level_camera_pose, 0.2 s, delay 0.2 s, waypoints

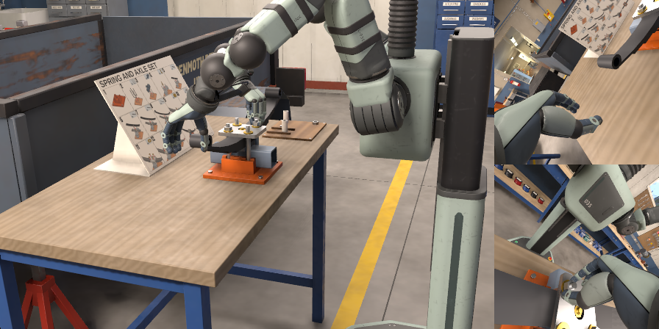R 12 448 1597, 2 100 -2, 68 -3 -74, 8, tips 12 24 105, 13 53 106, 6 36 62, -9 34 55. L -133 390 1192, 0 100 1, 82 0 -57, 40, tips 37 -22 103, 17 -75 105, 6 -75 107, -11 -74 102. Base. Camera 1388, -1 34 94, 100 3 0
R503612649502600498568497426008t500500500i500500500m500500500r500500500 L467598548500600501582500443040t500500500i500500500m500500500r500500500 B500500500

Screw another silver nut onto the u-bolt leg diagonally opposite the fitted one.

R503612649501600496519496402000t502519493i503482492m500500496r500500497 L467598548500600501582500443041i500500501m500501500r500499500
